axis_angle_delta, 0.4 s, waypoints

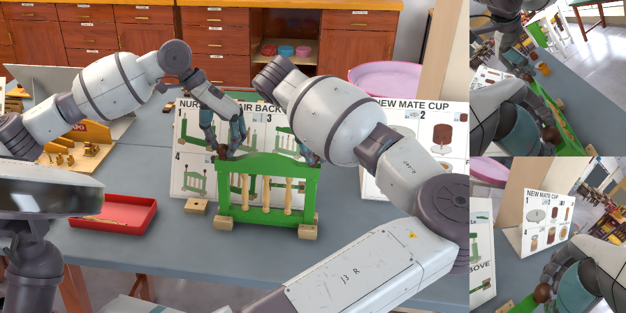R 795 -285 1044, 1 0 -100, 62 -79 0, 16, tips 10 39 151, 34 80 154, 8 72 151. L 768 -51 1044, 0 0 -100, -6 100 0, 20, tips 16 -37 153, 34 -81 156, 8 -73 153. Camera -158 -426 1634, 80 29 -53, 33 -94 -2

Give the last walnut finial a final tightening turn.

right position: 0.2 0.4 0.4; rotation: 0.15 0.39 0.91 1.0; gripper: 2.1; thumb: 0.4 -0.4 0.0; index: 0.0 0.4 0.0; middle: 0.0 0.6 0.0
left position: -0.3 0.1 0.4; rotation: 0.17 0.14 0.98 0.8; gripper: 2.5; thumb: 0.2 0.4 0.0; index: 0.0 -0.5 -0.1; middle: 0.0 -0.5 0.0
